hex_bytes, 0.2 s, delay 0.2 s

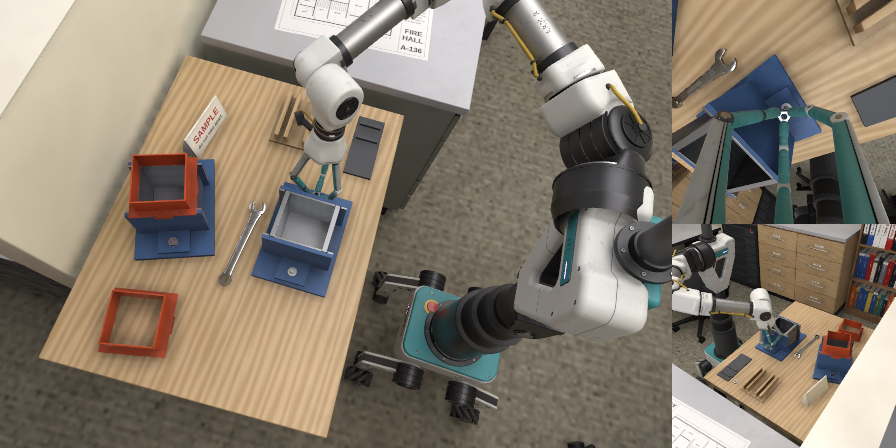R 47 929 427, -6 98 -20, 98 9 19, 13, tips 0 -12 199, 11 6 199, -11 6 199. Base. Camera 987, 9 93 35, 100 -10 0

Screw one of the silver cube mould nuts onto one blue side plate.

7FD805829800800800FFF800800800800800800800800800800800800
